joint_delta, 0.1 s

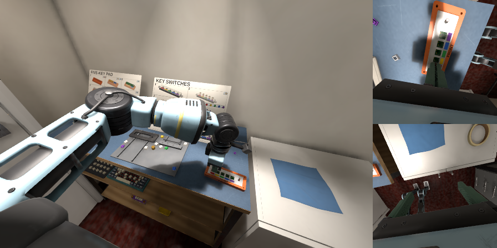R joints -4 114 41 115 -68 89 -141, 415 -378 200, 0 0 -100, 0 -100 0, 110. L joints 122 12 -105 86 97 -76 -23, 508 11 34, 0 0 -100, -99 12 0, 3. Torso joints 413. Base. Camera 193 27 474, 76 25 -60, 32 -95 0

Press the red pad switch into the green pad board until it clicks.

L497499499499498502500501 B500500500
